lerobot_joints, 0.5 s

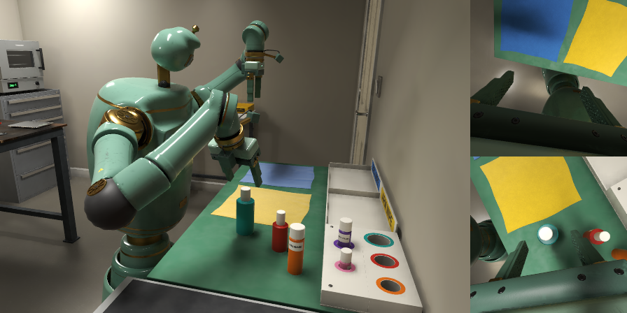R joints 71 61 -34 129 138 -114 27, 420 -211 1019, 14 45 -88, 96 -28 1, 72. L joints 144 52 -85 117 -103 142 -161, 347 221 1174, 0 0 -100, 0 -100 0, 110. Torso joints 242. Base. Camera 616 -1005 1316, -25 93 -28, 96 27 1
{"right_j1.pos": 71.1, "right_j2.pos": 61.3, "right_j3.pos": -34.5, "right_j4.pos": 128.8, "right_j5.pos": 138.2, "right_j6.pos": -113.7, "right_j7.pos": 27.1, "right_grip.pos": 65, "left_j1.pos": 144.0, "left_j2.pos": 51.8, "left_j3.pos": -84.7, "left_j4.pos": 116.8, "left_j5.pos": -103.0, "left_j6.pos": 142.1, "left_j7.pos": -161.3, "left_grip.pos": 100, "t1.pos": 241.7, "forward.pos": 0.0, "left.pos": 0.0, "turn_left.pos": 0.0}

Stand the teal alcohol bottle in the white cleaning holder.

{"right_j1.pos": 68.6, "right_j2.pos": 61.6, "right_j3.pos": -33.7, "right_j4.pos": 129.2, "right_j5.pos": 137.0, "right_j6.pos": -112.3, "right_j7.pos": 24.9, "right_grip.pos": 68, "left_j1.pos": 144.0, "left_j2.pos": 51.8, "left_j3.pos": -84.7, "left_j4.pos": 116.8, "left_j5.pos": -103.0, "left_j6.pos": 142.1, "left_j7.pos": -161.3, "left_grip.pos": 100, "t1.pos": 241.7, "forward.pos": 0.0, "left.pos": 0.1, "turn_left.pos": 0.0}
